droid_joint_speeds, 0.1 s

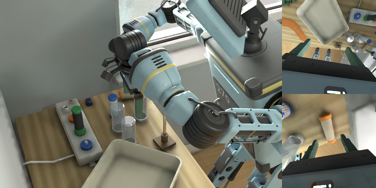R joints 90 86 -94 104 89 -82 25, 328 -510 95, -21 3 -98, -13 -99 0, 71. L joints 124 7 -75 75 -78 110 -108, 468 0 426, 0 0 -100, 0 -100 0, 110. Torso joints 477. Base. Camera 729 874 1201, -24 -73 -63, -95 32 -1

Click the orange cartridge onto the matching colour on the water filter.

[-0.04, -0.58, 0.01, -0.84, 0.22, -0.38, -0.27, 0.35, 0.00, 0.00, 0.00, 0.00, 0.00, 0.00, 0.00, 0.00, 0.000, 0.000, 0.000, 0.00]
